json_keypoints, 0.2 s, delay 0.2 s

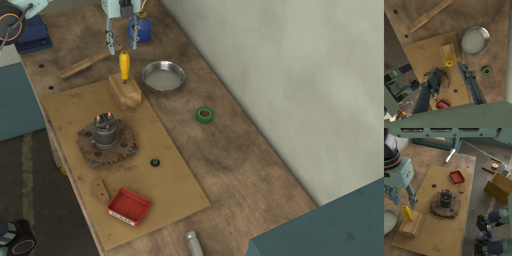R 592 227 247, -1 -1 -100, 100 1 -1, 56. Camera 225 -786 1125, 35 55 -76, 89 -46 8
{"arm": {"points": [593.2, 228.0, 367.2, 554.3, 226.6, 247.5, 630.1, 227.7, 246.9]}}

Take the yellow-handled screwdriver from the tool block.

{"arm": {"points": [595.8, 231.2, 368.5, 557.7, 230.3, 248.5, 633.5, 231.4, 248.4]}}
